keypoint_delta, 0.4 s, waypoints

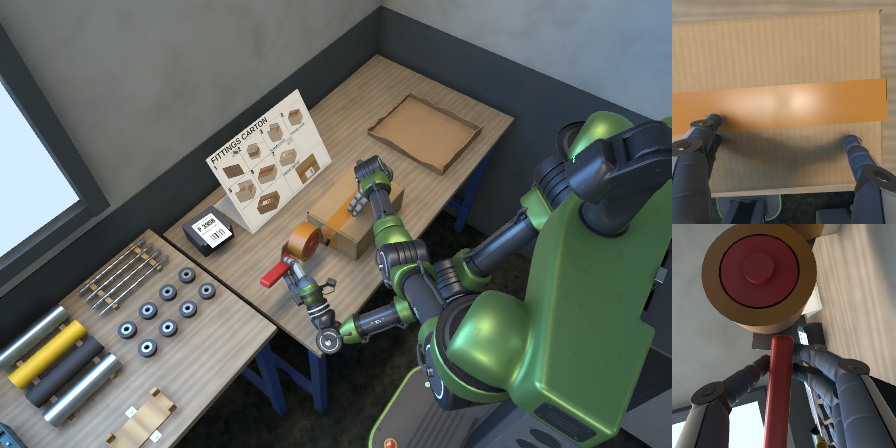R -129 1196 703, -57 13 81, -2 98 -17, 16, tips 0 -20 145, 12 15 145, -12 12 144. L 115 1239 981, -17 97 15, 71 2 70, 126, tips 0 75 145, 12 -74 147, -12 -76 146. Base. Camera 1368, 0 82 58, 100 -1 0

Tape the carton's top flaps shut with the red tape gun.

R507511515498495496501467506t500525488i500481492m500481491 L500508499500502497500499497t500501500i500501500m500506502 B500500500
